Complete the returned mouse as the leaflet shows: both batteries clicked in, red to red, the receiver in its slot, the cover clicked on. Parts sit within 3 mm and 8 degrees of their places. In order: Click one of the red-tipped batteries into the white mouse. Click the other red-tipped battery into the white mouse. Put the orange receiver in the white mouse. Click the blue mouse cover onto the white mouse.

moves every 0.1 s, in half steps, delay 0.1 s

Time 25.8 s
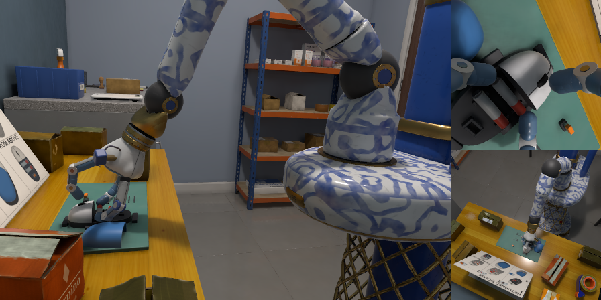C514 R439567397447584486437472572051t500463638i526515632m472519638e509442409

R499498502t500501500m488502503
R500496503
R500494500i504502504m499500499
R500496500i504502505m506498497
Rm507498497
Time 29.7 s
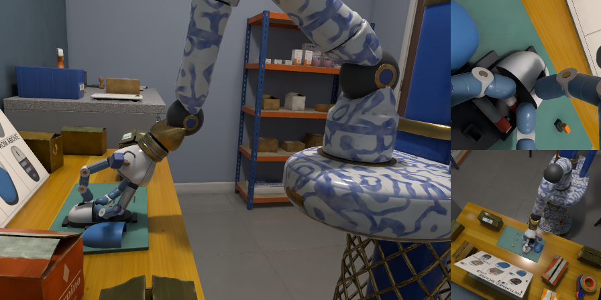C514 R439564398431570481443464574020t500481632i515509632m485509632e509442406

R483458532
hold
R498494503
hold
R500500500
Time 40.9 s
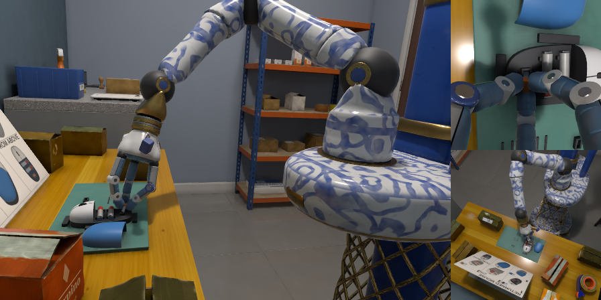C514 R453567403485593468403492523004t500490646i510504646m492505645e512455458

R491500491532504479500
R492500490529502479500
R494500491523502484500m505497498
R496500495514500490500t500507496i492494495
R498498499508500496500t501508496m506496497
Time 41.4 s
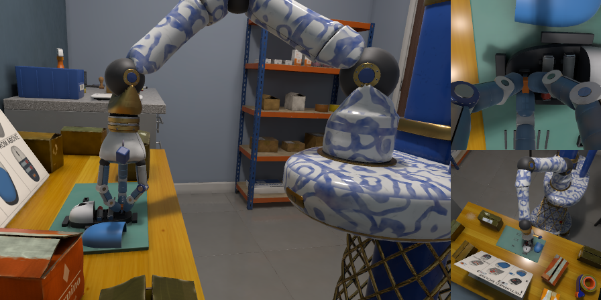C514 R452567402501600491403503525005t500489646i509505646m491505646e504455443

hold
Rm507496496
hold
Rt500506497i493495496m505497497
Rt500502499i498498499m502499499
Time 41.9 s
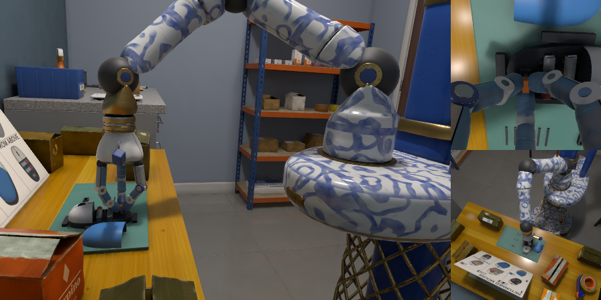C514 R452567402502600494403503524005t500490646i509505646m491505646e504455442

Rt500499500i501500500m499500500
Rt500499500i501501500m499501500
Rt500498500i502501500m498501500
Rt500498500m498501500
hold
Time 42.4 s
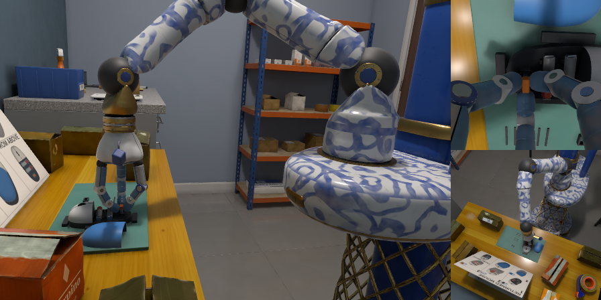C514 R452567402502600494403503524009t500487646i511506646m490506646e504455442

Ri501501500m498501500
Rt500499500i501501500m498501500
R500494500i501501500
R500488500t500497500i503502500m497502500e504498508
R500484500t500492500i507504500m493505500
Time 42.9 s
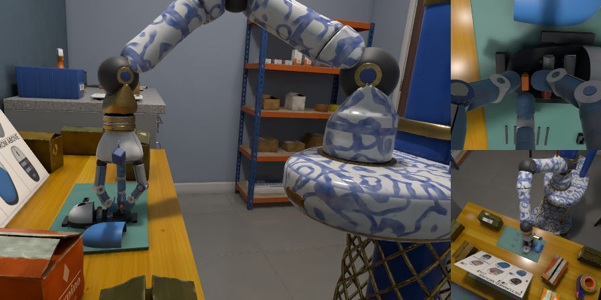C514 R452566402502600494403503524014t500485646i513507646m487507646e505455443

R498484499500502500500t500486500i512507500m488507500
R496480488500508500500t500483500i515509500m485509500
R496478475501518498500t500482500i517510500m484509500
R487480452506538499500t500482500i517510500m483510500
R481484430507556500500t500487500
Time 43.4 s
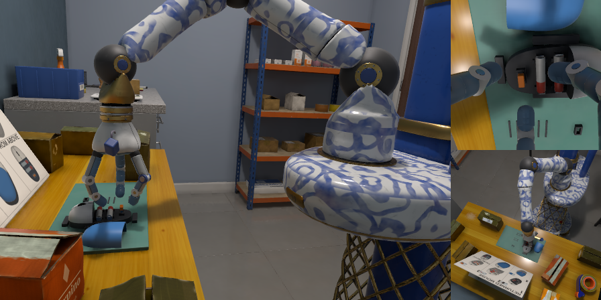C514 R450561396502600495408503539059t500462646i532519646m468518646e505452438

R477486418507566500500
R479488419506566502500
R483496434506552502500e487508439
R489506456503534502500
R494512481502518501500
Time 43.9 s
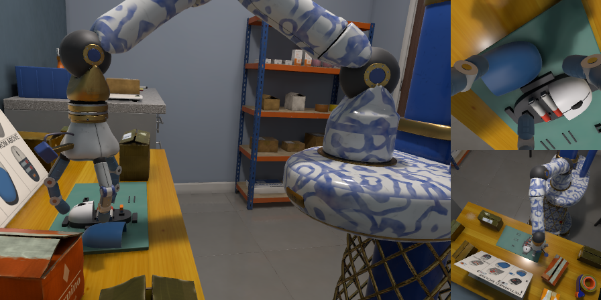C514 R446559378501600500438501578075t500454646i539522646m461523646e501453420

R499512494
R500508500
hold
hold
hold
R507506505
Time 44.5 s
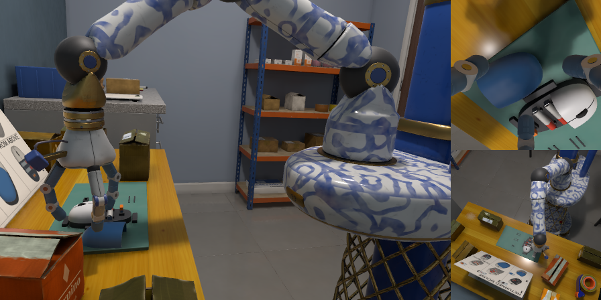C514 R446561378500600500440500580075t500454646i539522646m461523646e500454419

R511514508
R513518509500498500500
R511518508
R507520505
R503524502
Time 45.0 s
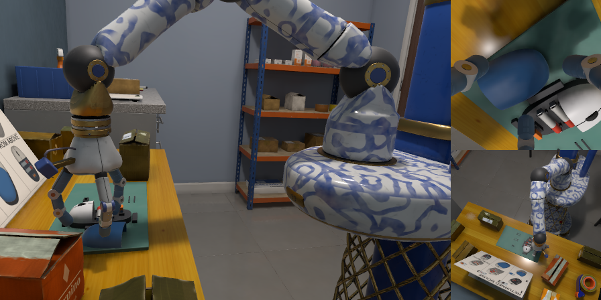C514 R448565380500600500439500579075t500454646i539522646m461523646e500455420

R500522500
R500516500
R500510500
R500508500
hold
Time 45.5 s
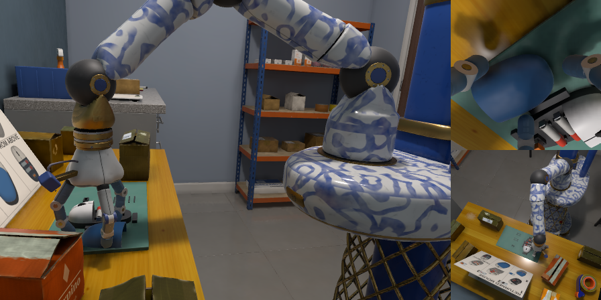C514 R448570380500600500439500579075t500454646i539522646m461523646e499457419

hold
Rt500503500i498499500m502499500
Rt500505500i496498500m504498500
hold
Rt500505500i496498500m500500501
Rt500505500i496498500
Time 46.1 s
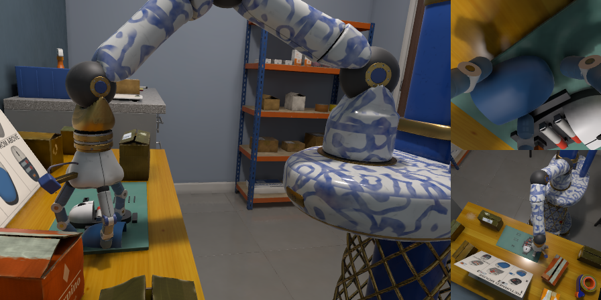C514 R448570380500600500439500579069t500459646i536521646m462521646e498457419

Rt500501500i499499500m502499500
Rt500504499i494497499m508496499
Rt500505499i493496499m510494498
hold
Rt500505499m510495498
